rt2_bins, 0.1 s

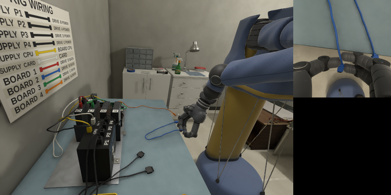R 239 -638 789, -6 -33 -94, -99 -10 10, 1, tips 0 -15 158, 15 6 158, -15 13 161. Base. Camera 787 -901 1231, -91 9 -41, 7 100 7

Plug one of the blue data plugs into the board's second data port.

0 128 125 135 140 125 127 255 128 128 128 128 128 128 128 128 128 128 128 128
